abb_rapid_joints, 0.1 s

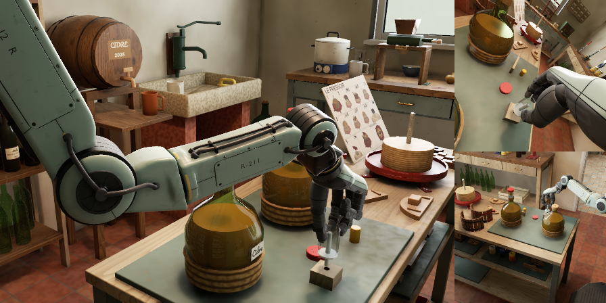R joints 29 16 85 13 -67 -21, 634 -244 135, 0 0 -100, 99 -17 0, 31, tips 19 30 148, 31 80 150, 8 80 150, -14 49 71. Torso joints 777. Base. Camera -142 -543 559, 77 55 -31, 58 -81 1
MoveAbsJ [29.4,16.3,85.5,12.8,-66.6,-21.1], vmax, fine, tool0;
g_MoveTo 30.6;
Set_thumb [19.3,30.4,148.3];
Set_index [30.9,79.8,149.9];
Set_middle [8.2,80.4,149.8];
Set_ring [-13.6,49.4,71.0];
Set_torso [776.8];
Set_base [0.0,0.0,0.0];

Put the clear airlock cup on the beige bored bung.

MoveAbsJ [28.8,16.0,93.6,11.8,-74.4,-18.6], vmax, fine, tool0;
g_MoveTo 16.0;
Set_thumb [21.4,51.6,142.9];
Set_index [29.0,67.9,146.8];
Set_middle [7.9,69.6,146.3];
Set_ring [-13.6,50.4,68.0];
Set_base [0.2,0.0,0.0];
